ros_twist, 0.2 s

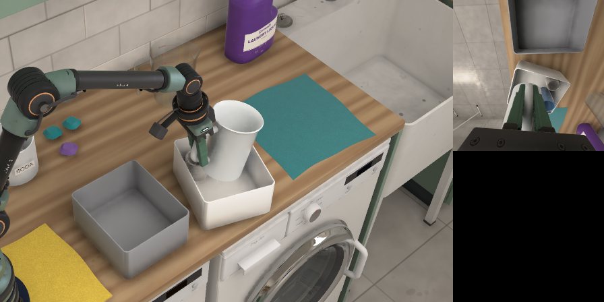R 303 -388 199, 11 -14 -98, 79 62 0, 14. Camera -771 -424 1332, 70 -1 -72, 6 -100 7

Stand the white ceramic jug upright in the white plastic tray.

twist: {linear: {x: 0.063, y: -0.113, z: -0.084}, angular: {x: -0.52, y: -0.41, z: -0.05}}
gripper: {position: 0.000}
